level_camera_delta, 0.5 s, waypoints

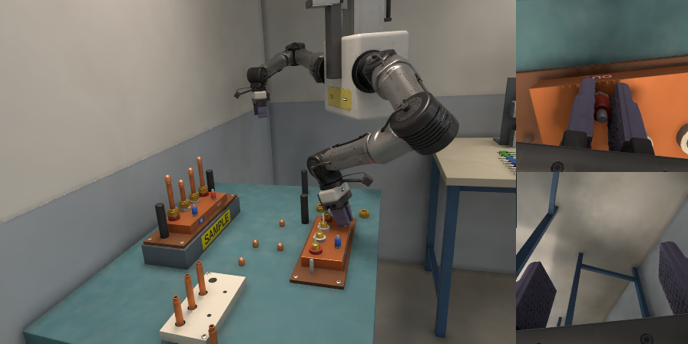R -8 241 1662, 0 100 0, -18 0 98, 94. L 213 458 937, 28 94 -19, -56 0 -83, 16. Base. Camera 519, -2 30 95, 100 8 0

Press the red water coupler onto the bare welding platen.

R500500501 L500500500500501500511 B500500500
